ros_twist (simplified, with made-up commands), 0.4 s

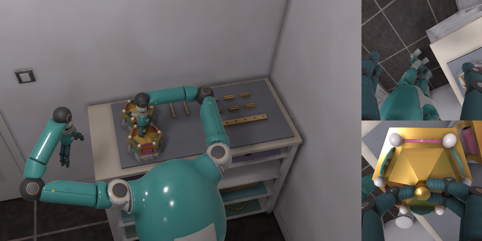R 443 -19 137, -1 1 -100, 79 -62 -2, 14, tips 0 -17 130, 12 14 130, -12 14 131. L 355 340 287, 0 1 -100, 73 -69 -1, 126, tips 0 75 145, 12 -74 147, -12 -74 147. Base. Camera -755 343 1682, 59 -28 -76, -41 -91 1

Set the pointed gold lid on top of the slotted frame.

right_twist: {linear: {x: 0.000, y: 0.000, z: -0.004}, angular: {x: -0.02, y: 0.01, z: 0.00}}
right_gripper: {position: 0.016}
right_thumb: {thumb_x: 0.000, thumb_y: -0.010, thumb_z: 0.005}
right_index: {index_x: 0.000, index_y: 0.007, index_z: 0.002}
right_middle: {middle_x: 0.000, middle_y: 0.010, middle_z: 0.004}
left_twist: {linear: {x: 0.000, y: 0.000, z: 0.000}, angular: {x: 0.00, y: 0.00, z: 0.00}}
left_gripper: {position: 0.126}
left_thumb: {thumb_x: 0.000, thumb_y: 0.000, thumb_z: 0.000}
left_index: {index_x: 0.000, index_y: 0.000, index_z: 0.000}
left_middle: {middle_x: 0.000, middle_y: 0.000, middle_z: 0.000}
cmd_vel: {linear: {x: 0.000, y: 0.000}, angular: {z: 0.000}}
